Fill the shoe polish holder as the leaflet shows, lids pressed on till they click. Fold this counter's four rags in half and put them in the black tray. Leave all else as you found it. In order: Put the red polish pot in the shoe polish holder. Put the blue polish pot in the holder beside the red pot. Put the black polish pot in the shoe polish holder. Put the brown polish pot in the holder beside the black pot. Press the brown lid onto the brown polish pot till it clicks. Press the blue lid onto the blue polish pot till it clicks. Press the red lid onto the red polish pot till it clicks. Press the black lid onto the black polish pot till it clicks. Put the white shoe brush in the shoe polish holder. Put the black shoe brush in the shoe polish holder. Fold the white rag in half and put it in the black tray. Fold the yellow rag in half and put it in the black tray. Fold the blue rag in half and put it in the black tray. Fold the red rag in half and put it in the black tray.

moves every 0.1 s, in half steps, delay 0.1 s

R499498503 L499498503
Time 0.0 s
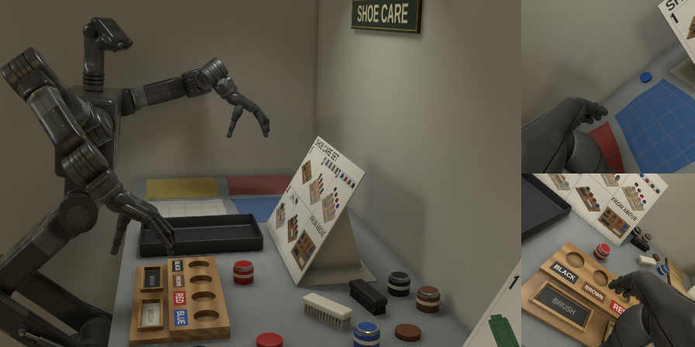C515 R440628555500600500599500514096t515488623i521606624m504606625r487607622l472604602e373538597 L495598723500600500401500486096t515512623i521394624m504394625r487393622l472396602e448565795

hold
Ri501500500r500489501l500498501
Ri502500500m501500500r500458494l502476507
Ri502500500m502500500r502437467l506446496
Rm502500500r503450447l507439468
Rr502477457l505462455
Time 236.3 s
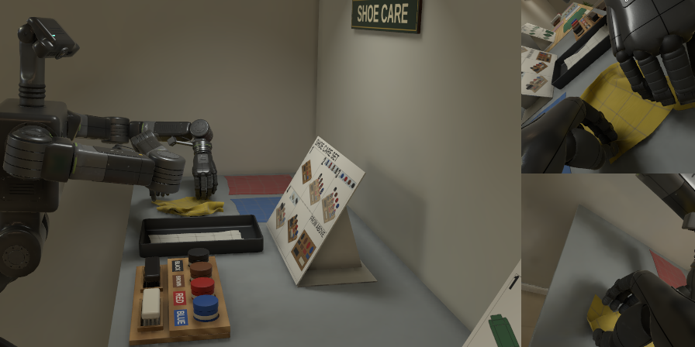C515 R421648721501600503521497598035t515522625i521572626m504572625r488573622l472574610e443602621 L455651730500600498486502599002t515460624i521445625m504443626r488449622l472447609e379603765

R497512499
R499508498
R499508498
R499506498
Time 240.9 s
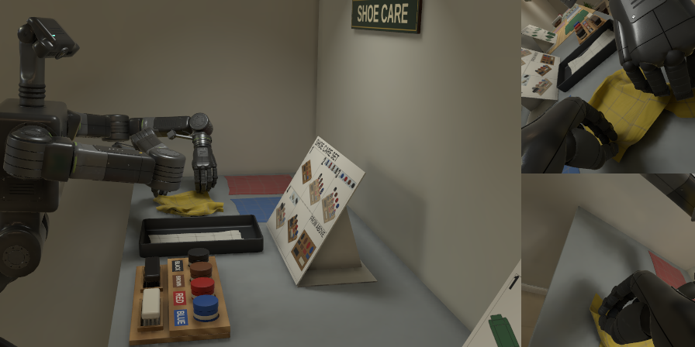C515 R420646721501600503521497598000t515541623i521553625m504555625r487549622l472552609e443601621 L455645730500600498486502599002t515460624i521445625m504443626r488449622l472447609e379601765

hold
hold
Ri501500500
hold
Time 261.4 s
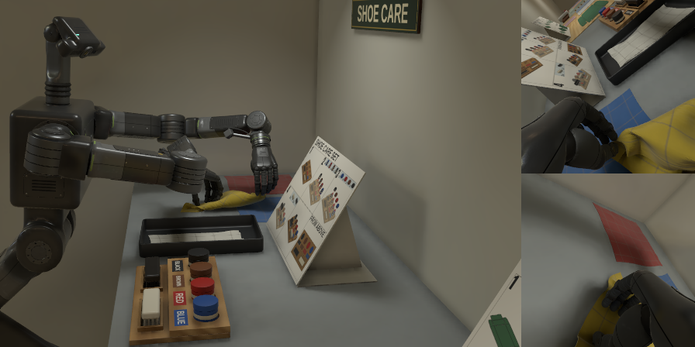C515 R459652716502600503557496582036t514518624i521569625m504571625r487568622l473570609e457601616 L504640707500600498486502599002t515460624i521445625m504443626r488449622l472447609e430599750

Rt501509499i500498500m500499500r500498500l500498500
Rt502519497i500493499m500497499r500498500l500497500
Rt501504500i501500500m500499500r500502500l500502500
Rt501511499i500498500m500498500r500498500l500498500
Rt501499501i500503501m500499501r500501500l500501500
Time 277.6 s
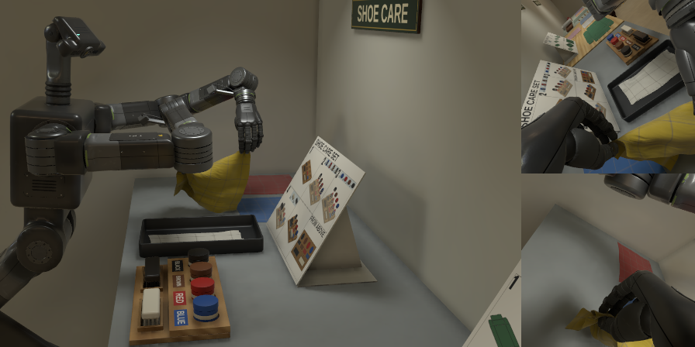C515 R446619695501600503518497598000t515540625i521556626m504555625r487550621l472552610e464582594 L491603696500600498486502599002t515460624i521445625m504443626r488449622l472447609e428584754

R474492459501482502500 L471484461
R474492459501484502500 L471484461
R475490461500484500500e500512469 L471484461
R474490459500482500500 L470484459
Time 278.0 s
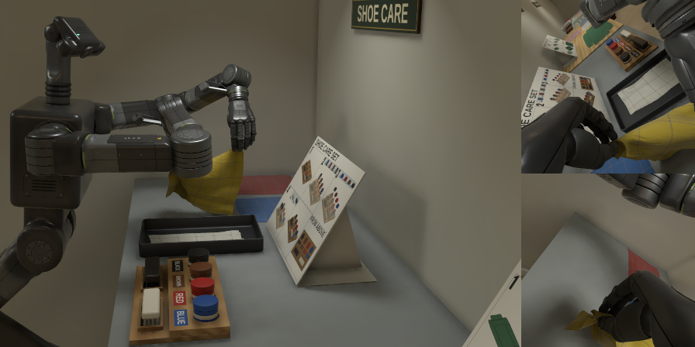C515 R441618687500600503506497600000t515540625i521556626m504554625r487549621l473551610e464583587 L486600689500600498486502599002t515460624i521445625m504443626r488449622l472447609e428584754

R474490459500482500500 L469482462
R475490461498482501500 L471484461
R476490463498484501500 L472484463
R479492468500486500500 L476486467
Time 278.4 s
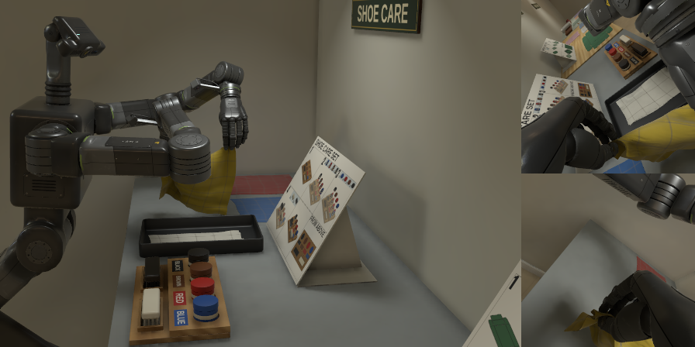C515 R436616680500600503494497600000t515540625i521556626m504554625r487549621l473551610e463584581 L480598681501600498486502599002t515460624i521445625m504443626r488449622l472447609e428582753

R484494474500490500500 L481488476
R490496485500494500500 L487494484
hold
R497498499500498500500
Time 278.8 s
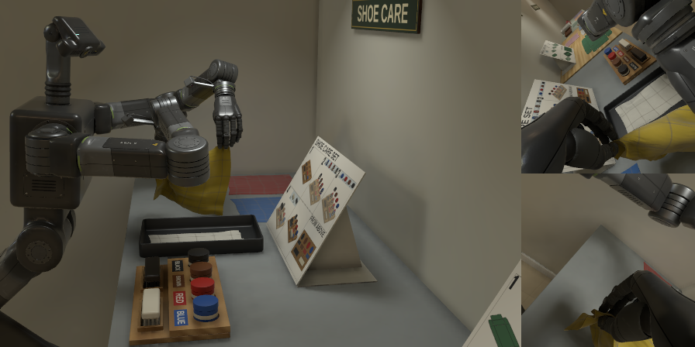C515 R433615675500600503487497599000t515540625i521556626m504554625r487549621l473551610e463585577 L476596676500600498486502599002t515460624i521445625m504443626r488449622l472447609e429582752

hold
R497498499
hold
hold
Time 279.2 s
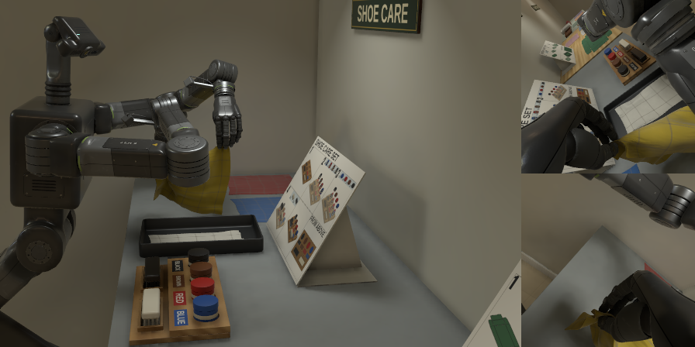C515 R433615675499600503486497599000t515540625i521556626m504554625r487549621l473551610e463585577 L476596676500600498486502599002t515460624i521445625m504443626r488449622l472447609e429582752

hold
hold
hold
hold
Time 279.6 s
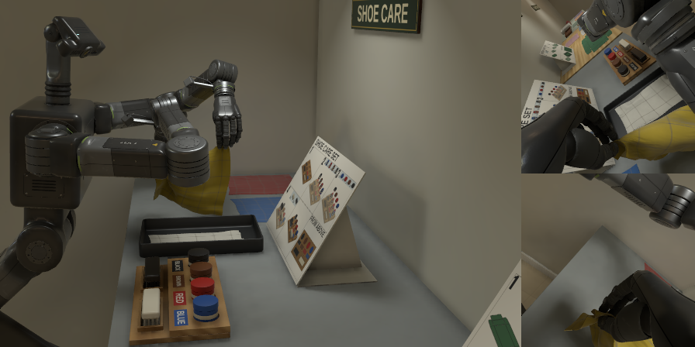C515 R433615675499600503486497599000t515540625i521556626m504554625r487549621l473551610e463585577 L476596676500600498486502599002t515460624i521445625m504443626r488449622l472447609e429582752

hold
hold
hold
hold
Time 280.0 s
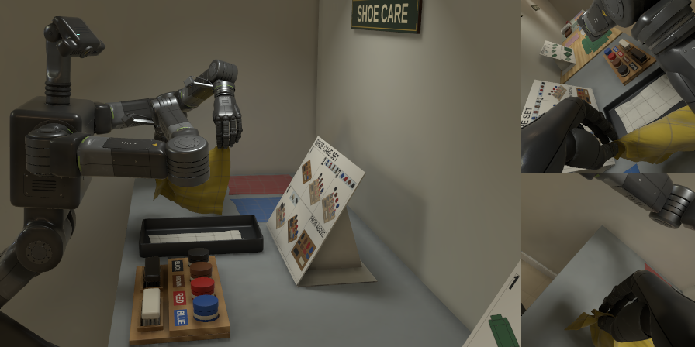C515 R433615675499600503486497599000t515540625i521556626m504554625r487549621l473551610e463585577 L476596676500600498486502599002t515460624i521445625m504443626r488449622l472447609e429582753

hold
hold
R496502502 L497500504e497496504
R497506506 L496506509e493498508
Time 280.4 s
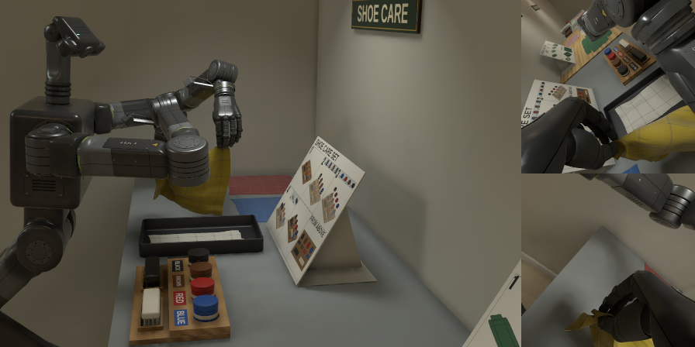C515 R433615675499600503486497599000t515540625i521556626m504554625r487549621l473551610e463585577 L476596677500600498486502599002t515460624i521445625m504443626r488449622l472447609e429582753

R494514514 L494516519
R494520519 L493524526
R492526524 L494530532
R493524526 L492532533
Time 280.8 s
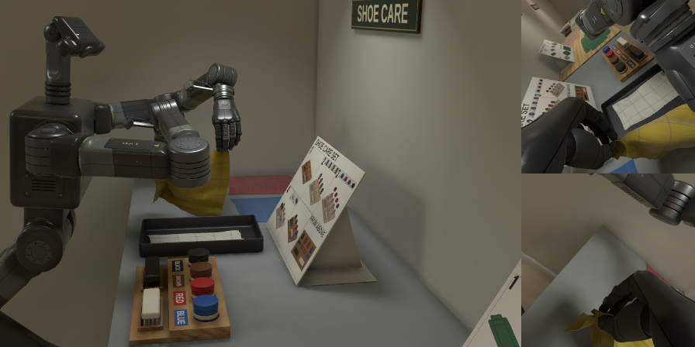C515 R433619678499600503486497599000t515540625i521556626m504554625r487549621l473551610e463586580 L476600681500600498486502599002t515460624i521445625m504443626r488449622l472447609e427583755

R492522524 L492532533
R493518522 L491532531
R494518519 L492532533
R494516519 L492532533
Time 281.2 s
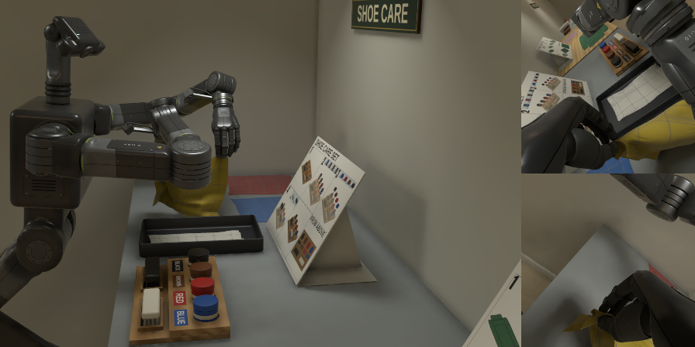C515 R432623683499600503486497599000t515540625i521556626m504554625r487549621l473551610e463588585 L475606687500600498486502599002t515460624i521445625m504443626r488449622l472447609e422587760

R494516519 L492532533
R494516519 L493532531
R494518519 L494532532
R494516519 L494532532
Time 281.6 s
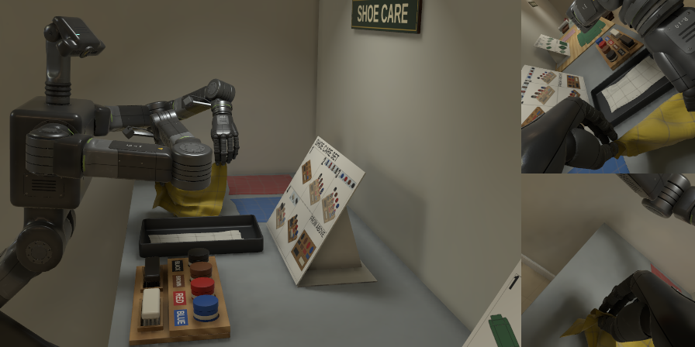C515 R431627687499600503486497599000t515540625i521556626m504554625r487549621l473551610e463591589 L473613694500600498486502599002t515460624i521445625m504443626r488449622l472447609e417591764

R494516519 L492532533
R494516519 L491532531
R494516519 L492532533e474508516
R494516519 L492532533e474504516
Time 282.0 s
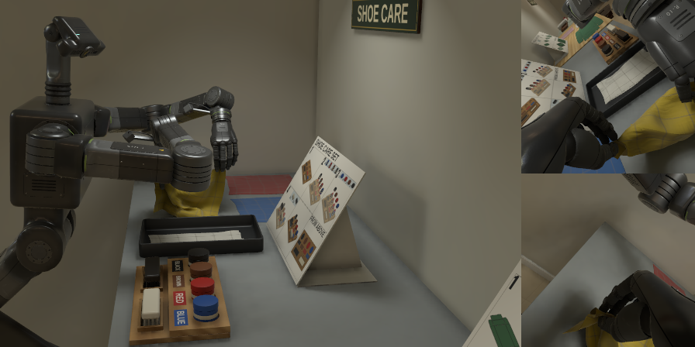C515 R430631692499600503486497599000t515540625i521556626m504554625r487549621l473551610e463593594 L472621702500600498486502599002t515460624i521445625m504443626r488449622l472447609e411594768

R496516518 L492532533
R494516519 L493532531
R494514519 L494530532
R494514519 L492530533
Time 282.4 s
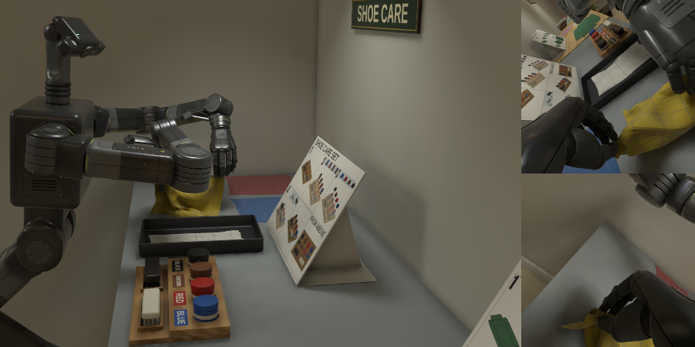C515 R429634695499600503486497599000t515540625i521556626m504554625r487549621l473551610e462595597 L471627708500600498486502599002t515460624i521445625m504443626r488449622l472447609e407595770

R493512517 L493530535
R496510518 L493530535
R495506516 L493528535
R497506515 L493528535
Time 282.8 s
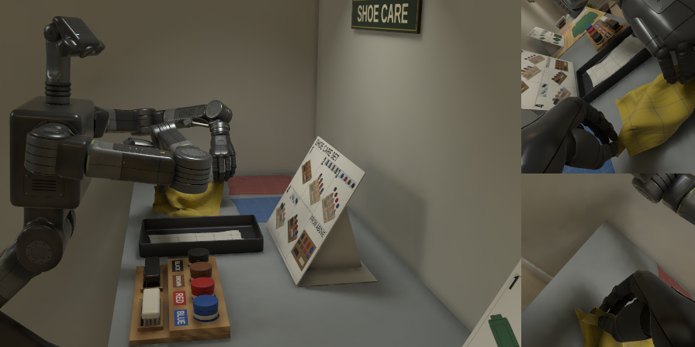C515 R428637699499600503486497599000t515540625i521556626m504554625r487549621l473551610e462596601 L470633715500600498486502599002t515460624i521445625m504443626r488449622l472447609e402597772

R497506515 L493528535
R495508516 L493528535
R495508516 L492528536
R497508515 L492528538
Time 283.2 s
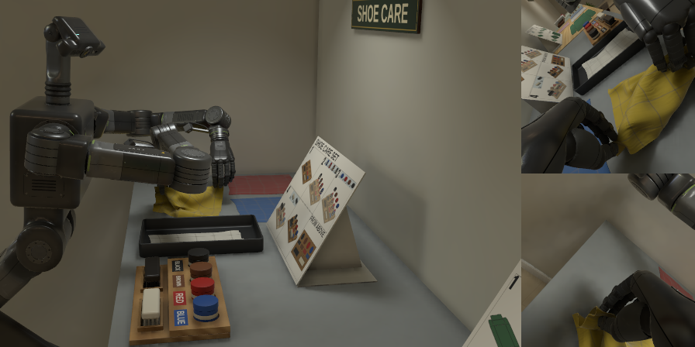C515 R428638703499600503486497599000t515540625i521556626m504554625r487549621l473551610e461597604 L469639722500600498486502599002t515460624i521445625m504443626r488449622l472447609e398598773

R495506516 L493528535
R496506513e498496517 L493526531
R497504511 L494518523
L495510516
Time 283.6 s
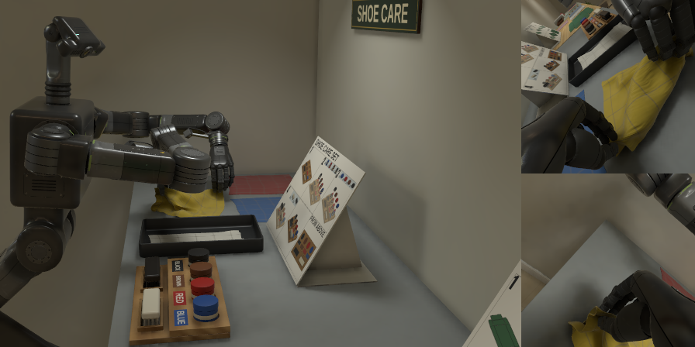C515 R428640706499600503486497599000t515540625i521556626m504554625r487549621l473551610e460598607 L468645729500600498486502599002t515460624i521445625m504443626r488449622l472447609e395599775

R496498502 L499502507
L498500501
hold
hold
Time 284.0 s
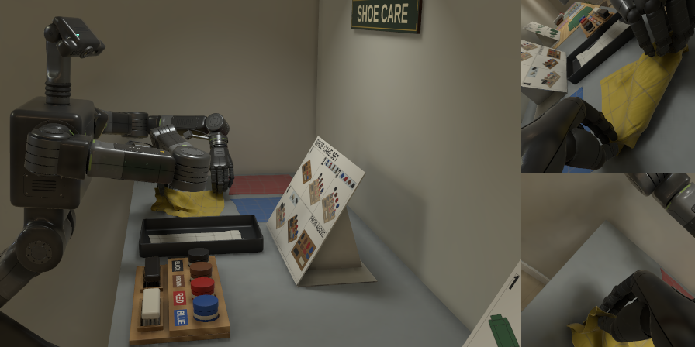C515 R427640707499600503486497599000t515540625i521556626m504554625r487549621l473551610e460598608 L468646731500600498486502599002t515460624i521445625m504443626r488449622l472447609e394600775

hold
hold
Lt500501500i500500501
Lt500505500i500495501m499496500r499493501l499494501
Lt500512500i500489500m499491500r499486501l499487501
